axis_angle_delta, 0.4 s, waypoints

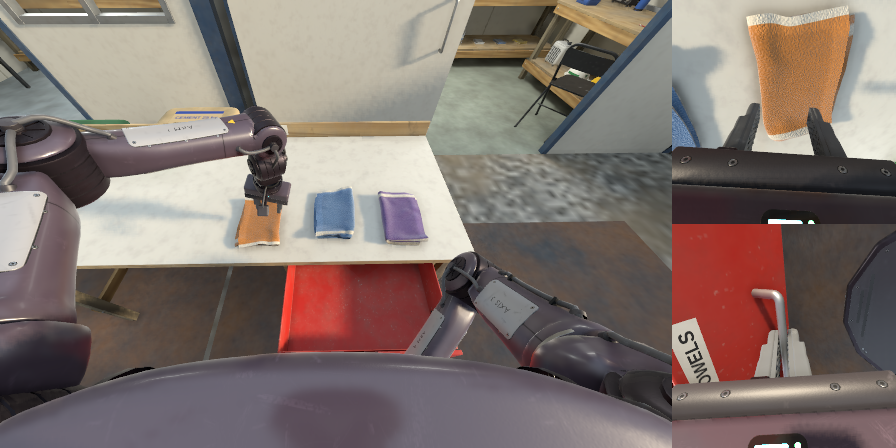R 160 -95 701, 63 0 -77, -77 -1 -63, 8. L 564 202 926, 19 25 -95, 4 96 26, 50. Base. Head 0 54. Camera 130 -1 1449, 58 0 -82, 0 -100 0

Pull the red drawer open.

right position: -1.7 0.3 0.1; rotation: 0.63 0.77 0.10 1.1; gripper: 0.0
left position: 0.0 0.0 0.0; rotation: -0.91 -0.41 -0.03 0.1
base: 0.0 0.0 0.0
